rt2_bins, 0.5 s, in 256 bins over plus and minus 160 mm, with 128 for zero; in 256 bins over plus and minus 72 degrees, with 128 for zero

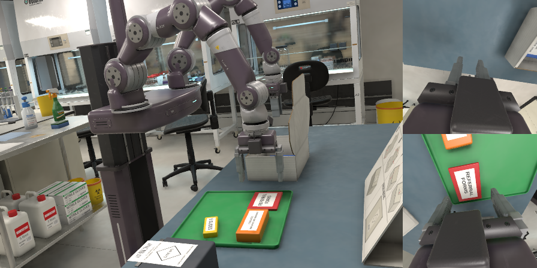R 476 -243 78, -2 1 -100, -99 -11 2, 94. L 391 300 134, 1 0 -100, 1 -100 0, 34. Base. Camera 802 -1218 461, -43 87 -23, 90 41 -14

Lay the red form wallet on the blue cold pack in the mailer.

0 130 127 114 128 128 127 0 127 128 128 128 128 128 163 128 128 128
